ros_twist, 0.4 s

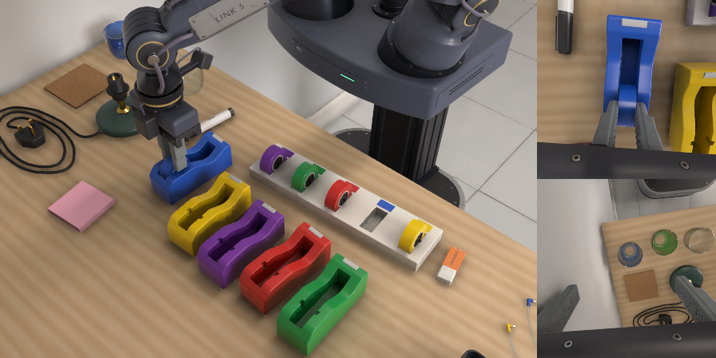R 419 -344 308, 0 0 -100, 0 100 0, 110. L 593 60 68, 0 0 -100, -3 100 0, 18. Camera 929 686 743, -44 -52 -73, -74 67 -3

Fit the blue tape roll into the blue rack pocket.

right_twist: {linear: {x: 0.000, y: 0.000, z: 0.000}, angular: {x: 0.00, y: 0.00, z: 0.00}}
right_gripper: {position: 0.110}
left_twist: {linear: {x: -0.002, y: 0.001, z: 0.036}, angular: {x: 0.00, y: 0.00, z: 0.00}}
left_gripper: {position: 0.000}
